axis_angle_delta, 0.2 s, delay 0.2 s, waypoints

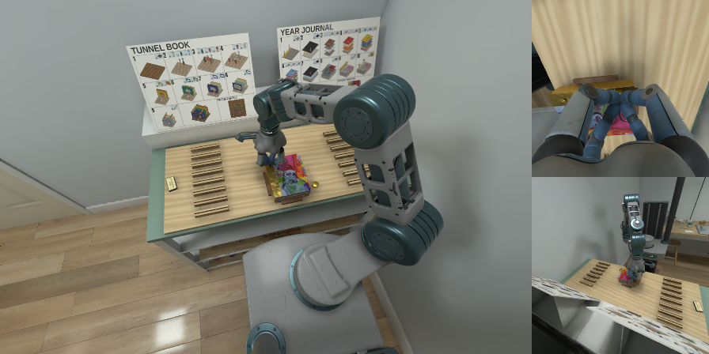R 474 57 93, 0 -1 -100, 67 -74 1, 7, tips 0 -13 155, 12 0 154, 0 12 154, -13 0 154. Base. Head -10 58. Camera 9 151 737, 52 -9 -85, -17 -99 0

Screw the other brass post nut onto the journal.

position: -0.1 0.0 1.5; rotation: 0.26 -0.60 -0.75 0.3; gripper: 2.9; thumb: 0.0 -1.1 0.2; index: 1.2 0.0 0.3; middle: 0.0 1.2 0.3; ring: -1.1 0.0 0.3
base: 0.0 0.0 0.0
